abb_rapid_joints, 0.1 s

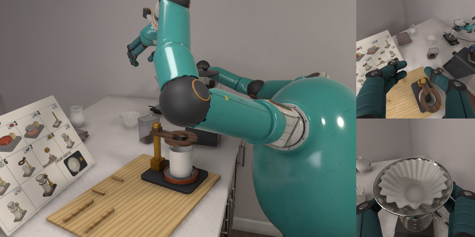R joints 72 41 -19 52 -132 45 -90, 813 -320 170, 89 14 -44, 15 -99 0, 75, tips 0 -50 145, 12 48 146, -12 37 146. L joints 115 101 -54 114 -72 81 -61, 422 283 424, 70 -25 -67, -35 -94 -2, 35, tips 0 27 145, 12 -26 147, -12 -26 146. Torso joints 477. Base. Camera -210 967 579, 56 -75 -35, -81 -59 -1
T_ROB_R: MoveAbsJ [71.9,40.7,-19.4,51.9,-132.0,45.1,-90.2], vmax, fine, tool0;
T_ROB_R: g_MoveTo 75.1;
T_ROB_R: Set_thumb [0.0,-49.6,145.2];
T_ROB_R: Set_index [11.5,47.8,146.3];
T_ROB_R: Set_middle [-11.5,37.3,146.2];
T_ROB_L: MoveAbsJ [114.6,101.2,-53.6,114.5,-72.5,80.6,-61.4], vmax, fine, tool0;
T_ROB_L: g_MoveTo 35.4;
T_ROB_L: Set_thumb [0.0,26.7,145.5];
T_ROB_L: Set_index [11.5,-25.8,146.5];
T_ROB_L: Set_middle [-11.5,-25.8,146.4];
Set_torso [477.0];
Set_base [0.0,0.0,0.0];

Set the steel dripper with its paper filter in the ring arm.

T_ROB_R: MoveAbsJ [71.9,40.7,-19.3,51.9,-132.0,45.1,-90.2], vmax, fine, tool0;
T_ROB_R: g_MoveTo 60.1;
T_ROB_R: Set_thumb [0.0,-33.2,144.2];
T_ROB_R: Set_index [11.5,30.7,145.1];
T_ROB_R: Set_middle [-11.5,22.3,144.2];
T_ROB_L: g_MoveTo 35.6;
T_ROB_L: Set_thumb [0.0,26.7,145.3];
T_ROB_L: Set_index [11.5,-26.3,146.8];
T_ROB_L: Set_middle [-11.5,-25.9,146.3];
Set_base [0.1,0.0,0.0];
